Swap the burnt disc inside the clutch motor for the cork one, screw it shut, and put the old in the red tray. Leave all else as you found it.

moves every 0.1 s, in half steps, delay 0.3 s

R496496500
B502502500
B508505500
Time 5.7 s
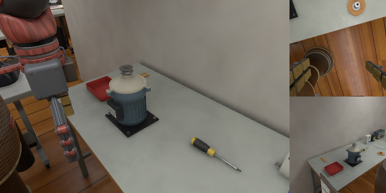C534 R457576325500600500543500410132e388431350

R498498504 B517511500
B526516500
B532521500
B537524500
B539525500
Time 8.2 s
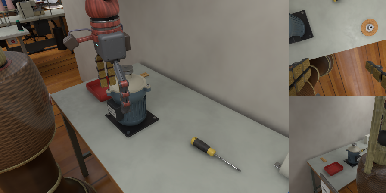C534 R478576360500600500543500410132e410431385

R581564532500436500500
R583566534502432498460
R583566536502430496460
R583566536502430496460
R585566535500432496460
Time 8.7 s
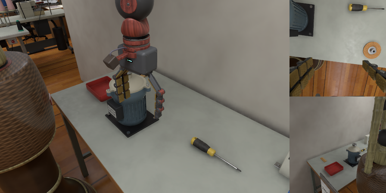C534 R497591367498600500582501443112e429445385

R585568535500432496462
R585568533502430496500
R587566533502430498500
R587566533500430498500
R587566535500430496500
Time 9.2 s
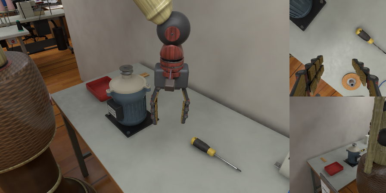C534 R520610376499600500600501501066e447465388

R583564534502432496500
R579560530502438496500
R562546523502450496500
R541532517500464496500
R521512510500482496500
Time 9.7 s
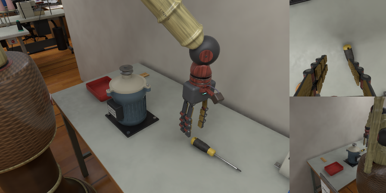C534 R542627384498600500582501557056e461491393

R504500504500494498500
hold
hold
hold
hold
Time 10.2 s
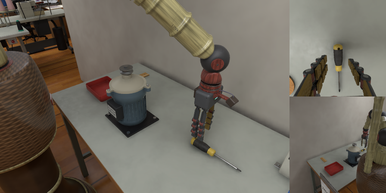C534 R548632387499600500571501570056e464499394

R496494502
hold
hold
hold
hold
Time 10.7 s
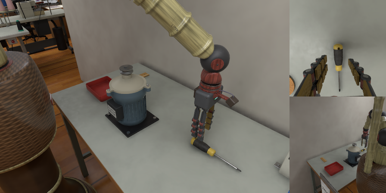C534 R548632387500600500571500570056e464499394

R500516500
R500540498
R500564498
R504570498500500498500
R500566500
R496554500
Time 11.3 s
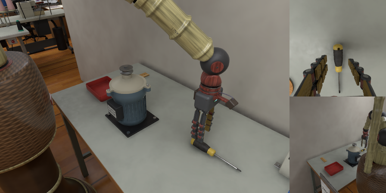C534 R548638386499600500571501570056e465506394

R496534500
R498520500
R498508500
hold
hold
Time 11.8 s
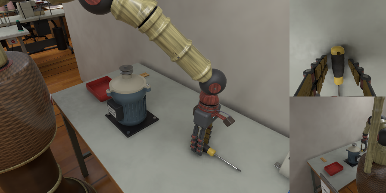C534 R549652386500600500571500570056e467517394

R498498500
R498490500500500500490
R498490500500500500490
R496490500500500500460
R494492500500500500460
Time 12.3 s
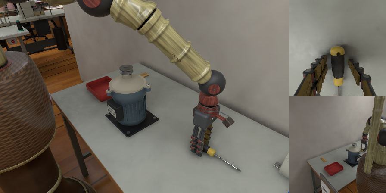C534 R549652386500600500571500570056e467517394

R496492500500500498460
R496494500500500500460
R496496502500500500460
R496496502500500500463
hold
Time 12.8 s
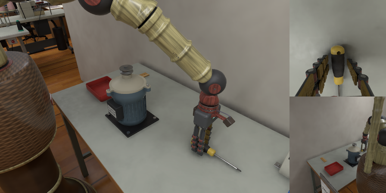C534 R549651386500600500571500570041e467516393

hold
hold
hold
hold
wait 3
R494474502
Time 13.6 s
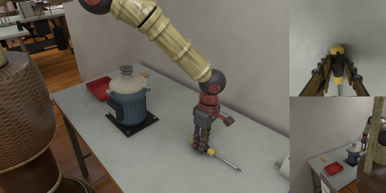C534 R549651386500600500571500570032e467516394

R493448507500502500500
R490420523500510500500
R480412546500522500500
R472424574498534500500
R463444593498544502500
R458462604500548502500
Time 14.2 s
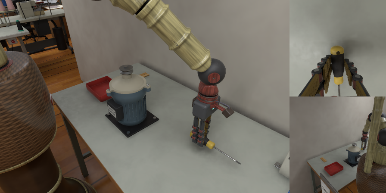C534 R547641389500600500574500567032e466507395

R460464603502548500500
R460462603500548500500
R458460604500550502500
R458462604500550502500
R460462603502548500500
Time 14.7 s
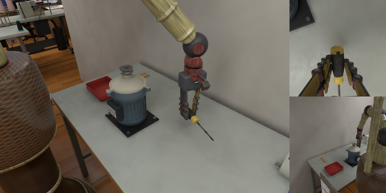C534 R538628416501600500596500529032e460487411

R460464603500548500500
R460464603500548500500
R458464602500548502500
R455466596502544500500
R442474575502530500500
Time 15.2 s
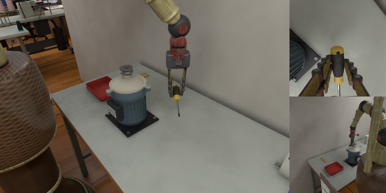C534 R529620440500600500599500490032e454479423

R432484552500514500500
R434488529500504502500
R447486518500502502500
R470468506498500502500
R488448497494500504500
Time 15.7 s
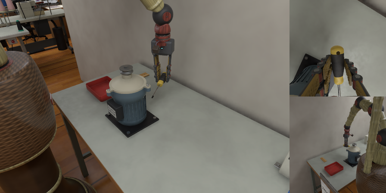C534 R513615460501600500593499463032e444469435

R497428490490500505500
R495422482486500505500
R490418473486500505500
R485418463485500507500
R480424451485500507500
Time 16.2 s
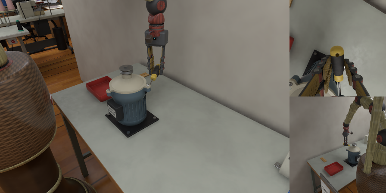C534 R509602460498600494593500463032e439460436

R477430444483500507500
R475442438485500507500
R475454440487500507500
R480470449489500507500
R485480461490500505500
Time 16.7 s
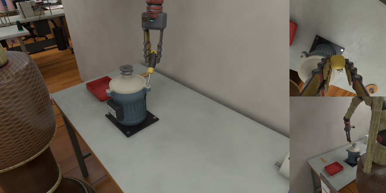C534 R504584448494598482593499463032e432449432

R490488479
hold
hold
R498496498
R498492498
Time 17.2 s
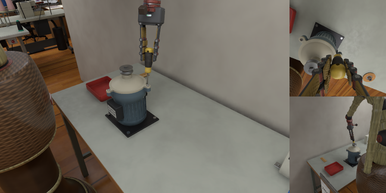C534 R501580440491597477593500463031e430446429

R500476506502500500500
R503452516504502498500
R502424530510508495500
R493410537514520495500
R465424535517550491500
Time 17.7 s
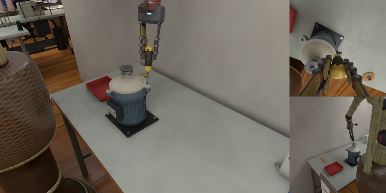C534 R502578441491597477593500463031e429446429

R434450527517578489500
R417470521515590487500
R421474516513588487500
R437480513509570489500
R459486509506550494500
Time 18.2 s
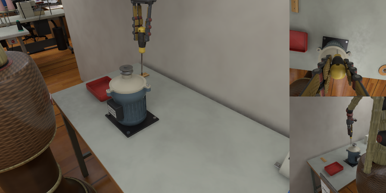C534 R491561450495600494565499424031e413432424

R480492504502526498500
R494496500
hold
hold
hold
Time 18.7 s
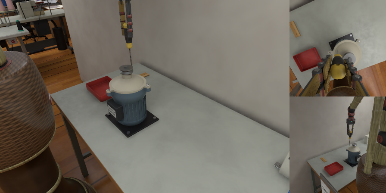C534 R482558453500600500532500405031e403427422

hold
R498496496
R500496494
hold
hold
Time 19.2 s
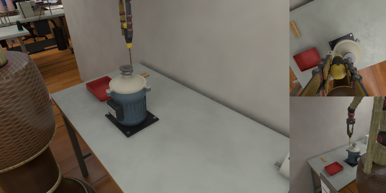C534 R481558452500600500532500405031e403426421

hold
R496496500500522500500
R492498503500548500500
R489498507500576500500
R487498509500594500500
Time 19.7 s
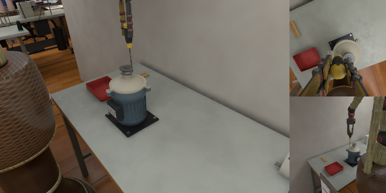C534 R482558452500600500527500404031e403426421

R485498511500606498500
R485498511500608500500
R485498509500610500500
R485498509500610500500
R485498509500610500500
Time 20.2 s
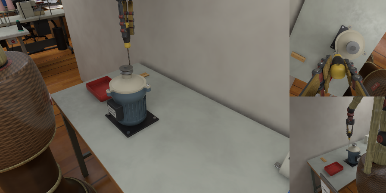C534 R479558455500600500457500410031e401426422

R485498511500610500500
R485498511500610500500
R485498509500610500500
R487498509500610500500
R487500509500604500500
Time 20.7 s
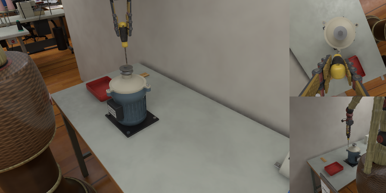C534 R475559458500600500400500495031e399426423

R489504507500582500500
R492508503500556500500
R496506500500528500500
hold
hold
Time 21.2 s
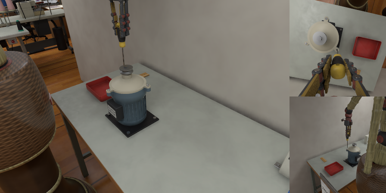C534 R472560461500600500426500567031e399426424

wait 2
R500496496500502500500
R502502498
R508510499
R510520499
R508524499502500498500
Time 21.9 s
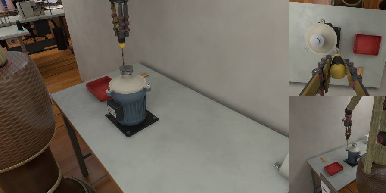C534 R472561461500600500429500571031e399426425

R500520498502476498500
R494510494500432500500
R491510493500400500500
R493510492498388500500
R495510492498386500500
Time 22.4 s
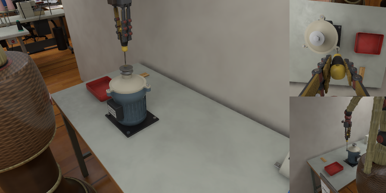C534 R475565462500600500426500567031e402428426

R495510490498384500500
R495510490498384500500
R495510490498384498500
R497510490500384498500
R497510490500386498500
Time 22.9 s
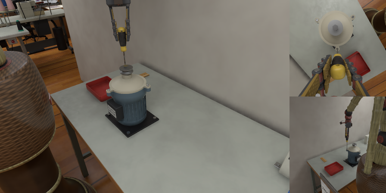C534 R473565461500600501405500469031e402428425

R499510490500386500500
R499510492498384498500
R499510492498384498500
R497510492498384498500
R497510492500386500500
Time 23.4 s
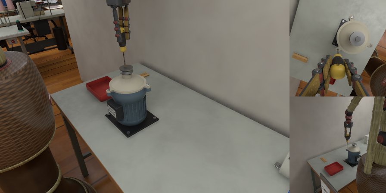C534 R474565460500600501475501403031e402428425

R499510492498386500500
R500510494498384498500
R500510496498384498500e513502509
R500508496498384498500
R500508496498384498500
